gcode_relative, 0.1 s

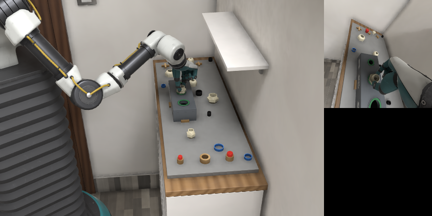R 528 -332 96, 0 0 -100, 90 44 0, 9, tips 15 30 124, 16 64 125, 6 43 72, -10 40 64, -21 39 58. Base. Camera -231 -1314 796, 47 70 -54, 82 -58 -3

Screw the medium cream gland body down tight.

G91 G1 X0.0 Y0.0 Z0.0 A-0.1 B0.1 C-11.3 S0.0
M100 (middle) -0.3 0.4 -1.7
M100 (ring) 0.0 0.4 -1.7
M100 (little) -0.1 -0.5 -1.5
